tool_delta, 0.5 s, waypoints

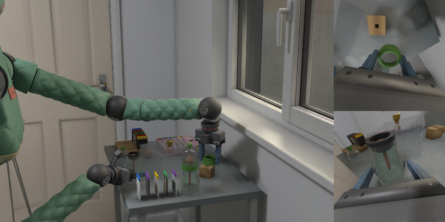R -149 668 1647, 53 26 80, 83 0 -55, 94. L 159 606 1606, 0 100 0, 80 0 -61, 60. Base. Camera 709, 0 25 97, 100 2 0

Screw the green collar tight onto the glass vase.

R499500507 L468383455501499500492 B500500500
